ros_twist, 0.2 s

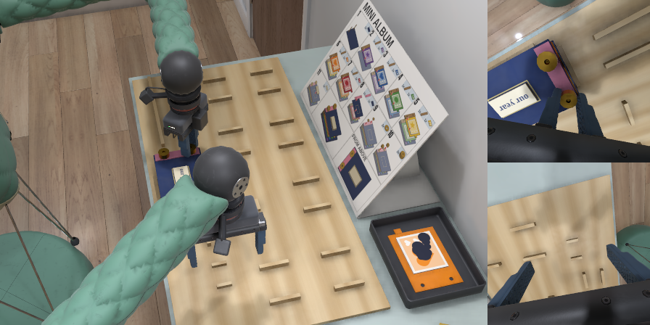R 503 -620 132, 0 0 -100, -99 17 0, 110. L 549 -274 67, 0 0 -100, 76 65 0, 24. Camera 290 -1255 1065, 25 64 -72, 92 -39 -2

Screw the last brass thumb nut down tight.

right_twist: {linear: {x: 0.000, y: 0.000, z: 0.000}, angular: {x: 0.00, y: 0.00, z: 0.00}}
right_gripper: {position: 0.110}
left_twist: {linear: {x: 0.001, y: 0.002, z: -0.001}, angular: {x: 0.01, y: -0.04, z: -0.03}}
left_gripper: {position: 0.000}
